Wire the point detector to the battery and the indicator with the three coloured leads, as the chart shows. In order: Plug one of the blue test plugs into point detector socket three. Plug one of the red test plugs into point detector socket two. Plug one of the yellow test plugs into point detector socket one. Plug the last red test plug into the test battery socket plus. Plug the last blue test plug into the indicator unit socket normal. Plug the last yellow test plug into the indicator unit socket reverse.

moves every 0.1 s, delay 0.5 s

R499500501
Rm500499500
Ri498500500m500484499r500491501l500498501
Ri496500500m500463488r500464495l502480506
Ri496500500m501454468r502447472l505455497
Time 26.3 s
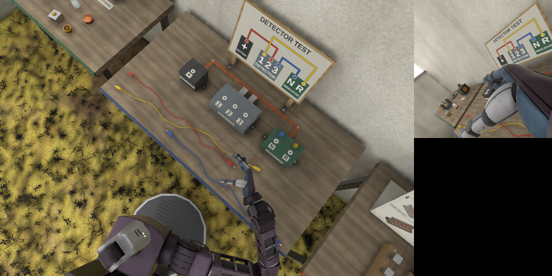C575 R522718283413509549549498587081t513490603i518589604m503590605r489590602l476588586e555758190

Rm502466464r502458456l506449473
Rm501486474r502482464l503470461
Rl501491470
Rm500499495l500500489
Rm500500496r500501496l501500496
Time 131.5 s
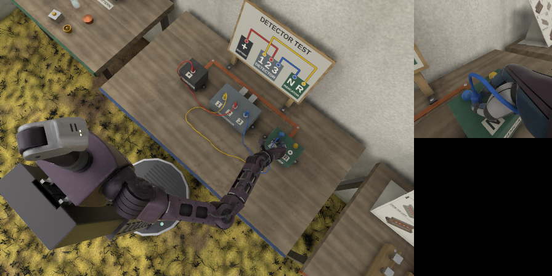C575 R584779323517564575598498479002t514528604i513548605m506537553r491536547l481535543e514732245

R499491503484500503500t500497500i500503500
R498489504480500504500t501496500i500505500
R498488503479500504500t500495500i500507500m500501503r500499503l501499503
R498489504479500504500t499498500i499505500m500499503
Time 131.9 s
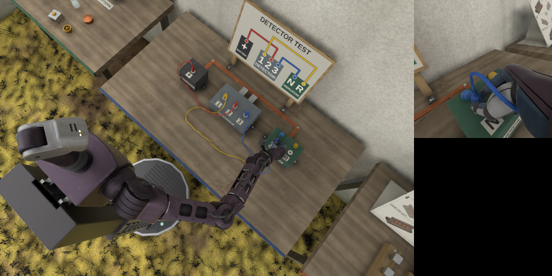C575 R584779323517564575598498479003t514527604i513548605m506537553r491536547l481535542e514732245

R499489504479500504500t498506500i500494500m499499509r501498508l501498507
R499492504479501504500i500494500
R499495504480500504500i501493500
R499498502487500503500t500505500i501493500
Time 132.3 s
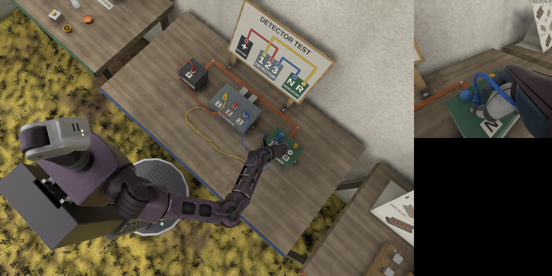C575 R584777324514579560598499479009t514523605i513553606m506537553r491536547l481535543e520724248

Rt500505500i501493500
Rt500503500i500498499
Rt500506498i501491497m500500499
Rt501511496i502486495m500500498r500501498l500500498
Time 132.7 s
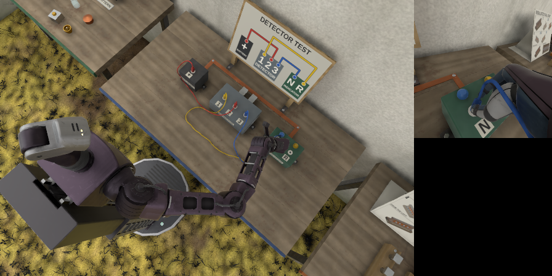C575 R584774324509593534598498479004t512527605i513551606m505536562r492533555l482533550e522720258

R499501501t501512496i503485495m501500497r500500497
R499503501t501513496i503485495l501500498
R498505501i502485494m500500497r499500498l501500498
R498507500r500500498
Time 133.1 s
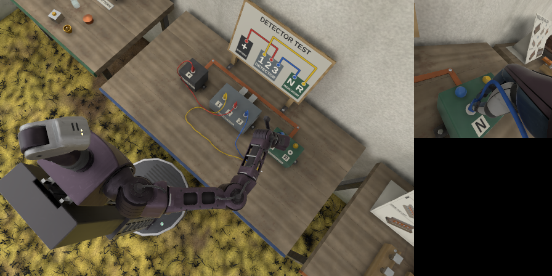C575 R584774324507596527598499479000t513529605i513548606m505537563r492533555l482533550e522720260

R499509500
R499511500t502513495i500485494m500500497r500500498l500500498
R499512501
R499513501
